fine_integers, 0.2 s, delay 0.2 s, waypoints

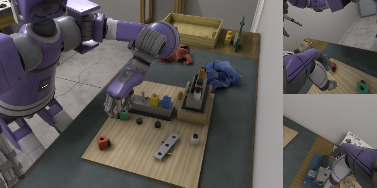R 417 -375 248, 0 0 -100, 100 0 0, 96, tips 15 -12 123, 21 106 124, 4 106 125, -13 107 122. L 407 -9 107, 0 0 -100, 27 96 0, 37, tips 15 -20 124, 24 -73 125, 7 -73 126, -10 -40 66. Base. Camera 790 -486 603, -44 68 -58, 84 55 0
41656,-37521,24750,22221,22197,-24,9600,1494,-1203,12306,2111,10564,12424,395,10632,12533,-1255,10667,12163,40714,-933,10722,-4308,-31094,-73,3749,1474,-2034,12442,2374,-7283,12531,661,-7284,12573,-989,-4013,6590,0,0,0

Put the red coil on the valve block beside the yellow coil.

41648,-37525,24762,22222,22205,-1,9600,1492,-1200,12307,2112,10562,12425,393,10631,12533,-1256,10666,12164,39290,-7679,8666,-8286,-30298,-63,3741,1490,-2002,12440,2371,-7289,12529,657,-7233,12562,-990,-3979,6548,10,18,4
